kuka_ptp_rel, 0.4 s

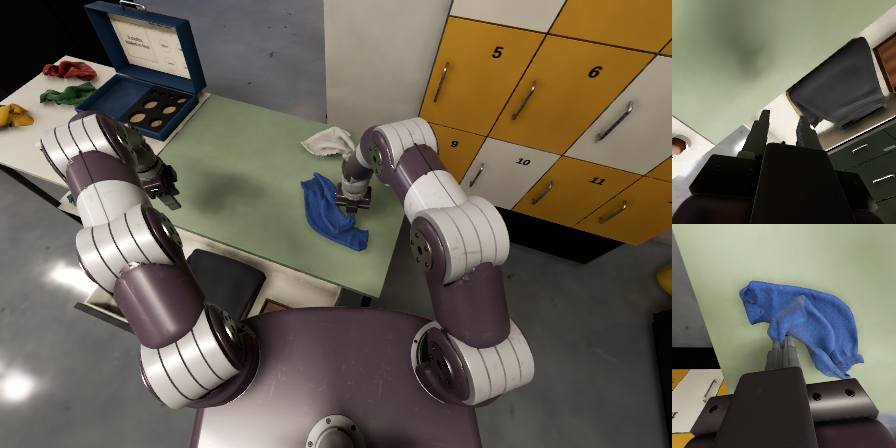R joints -18 52 29 70 1 25 -156, 505 -46 235, 6 3 -100, 13 99 3, 3. L joints 32 59 8 67 1 46 -103, 501 463 315, 1 0 -100, -94 -34 -1, 40. Torso joints 839. Base. Head 0 60. Camera 11 2 1025, 50 0 -87, 0 -100 0

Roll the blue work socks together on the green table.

R: PTP_REL {A1 3.22, A2 2.54, A3 1.23, A4 -0.29, A5 -0.33, A6 -1.39, A7 1.23}
R: GRIP(0.0)
